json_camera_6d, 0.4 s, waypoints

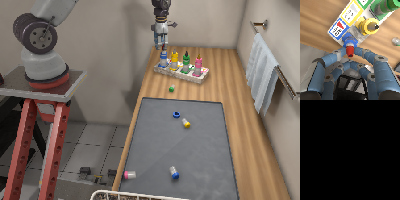R 61 -301 1366, 1 80 61, 25 58 -77, 14, tips 19 -14 146, 18 16 146, -18 6 145, -18 -5 145. Base. Camera 739, -1 -80 -60
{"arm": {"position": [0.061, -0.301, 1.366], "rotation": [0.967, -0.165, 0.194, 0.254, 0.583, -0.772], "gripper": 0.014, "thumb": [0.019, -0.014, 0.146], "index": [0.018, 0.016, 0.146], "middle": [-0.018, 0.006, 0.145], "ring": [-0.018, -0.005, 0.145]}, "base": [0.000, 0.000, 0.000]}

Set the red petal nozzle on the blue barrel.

{"arm": {"position": [0.062, -0.291, 1.374], "rotation": [0.968, -0.164, 0.192, 0.252, 0.584, -0.771], "gripper": 0.000, "thumb": [0.019, -0.003, 0.141], "index": [0.018, -0.001, 0.140], "middle": [-0.018, -0.008, 0.138], "ring": [-0.018, 0.009, 0.138]}, "base": [0.000, 0.000, 0.000]}
